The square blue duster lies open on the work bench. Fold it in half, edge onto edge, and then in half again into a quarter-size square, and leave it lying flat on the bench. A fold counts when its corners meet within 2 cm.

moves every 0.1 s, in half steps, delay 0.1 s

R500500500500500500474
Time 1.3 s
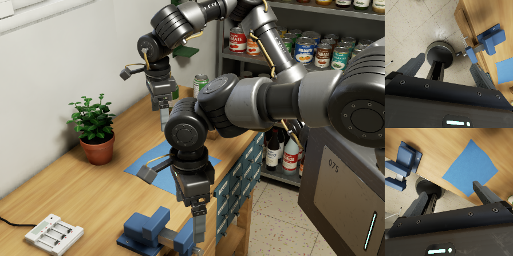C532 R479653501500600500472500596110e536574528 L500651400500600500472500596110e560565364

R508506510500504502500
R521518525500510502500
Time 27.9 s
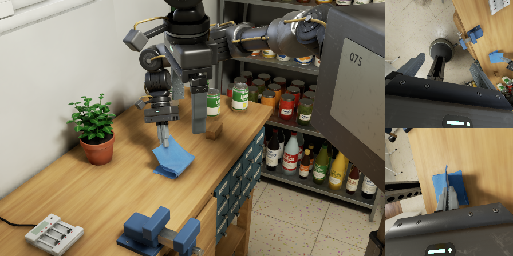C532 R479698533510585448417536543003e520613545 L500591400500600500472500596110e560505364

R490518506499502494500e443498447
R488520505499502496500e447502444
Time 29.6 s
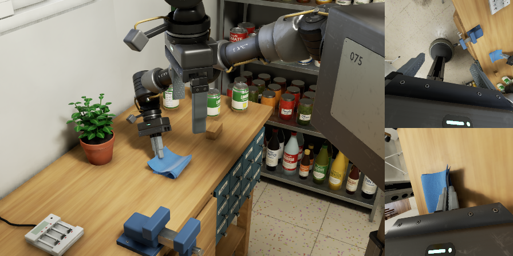C532 R475710536518582445421545541003e508620528 L500591400500600500472500596110e560505364

R523484497498494500500
R520494492498492500500
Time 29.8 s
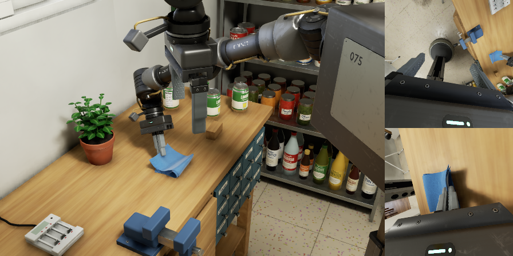C532 R477708537519582445420545540003e508618529 L500591400500600500472500596110e560505364

R516506494
R512518495500496498500
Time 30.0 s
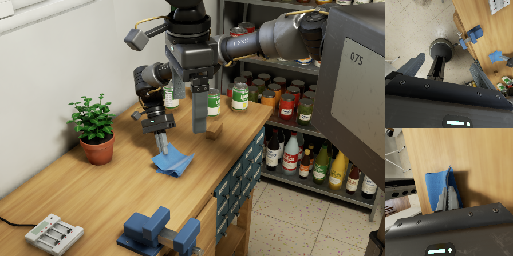C532 R479708536520581445419545538003e508617530 L500591400500600500472500596110e560505364

R505518497
R500512498
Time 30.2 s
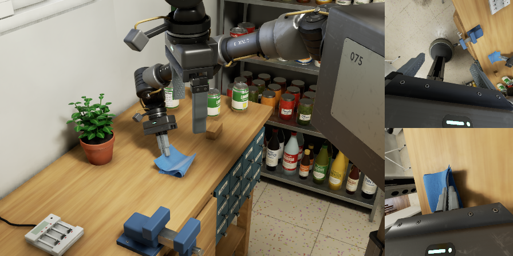C532 R480710536521581445419546537003e508619529 L500591400500600500472500596110e560505364

hold
hold
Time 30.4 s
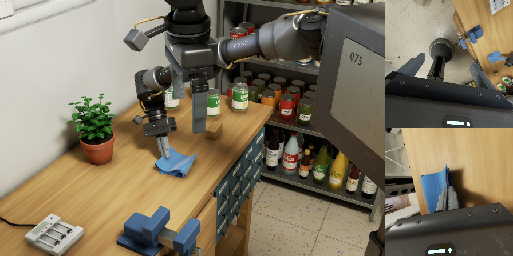C532 R480711536521581446419546537003e508620529 L500591400500600500472500596110e560505364

hold
hold
R502486500501496502500
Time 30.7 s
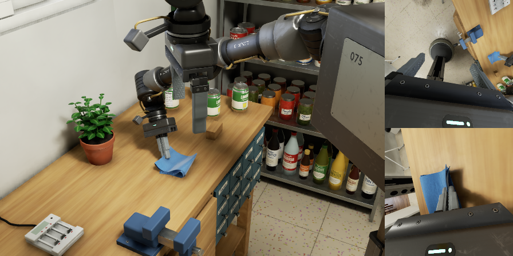C532 R480711536521581446419546537003e508620529 L500591400500600500472500596110e560505364

R502474499503494505500
R509458496503492507500
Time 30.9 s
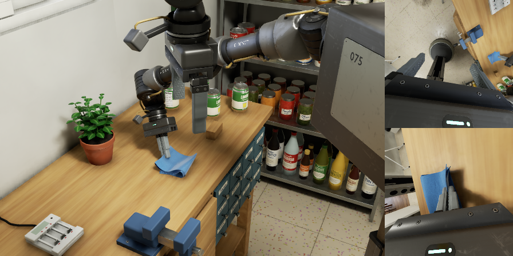C532 R480709536520582447418544536003e508617531 L500591400500600500472500596110e560505364

R518450492503490507500e536438574
R529448490502488509500e571432601
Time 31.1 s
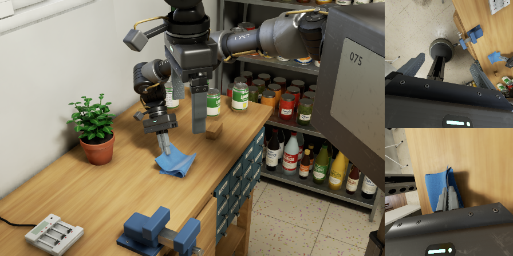C532 R481705535520583448416542534003e511611537 L500591400500600500472500596110e560505364

R531454489503488513500e587440603
R531470491505490515500e578458580
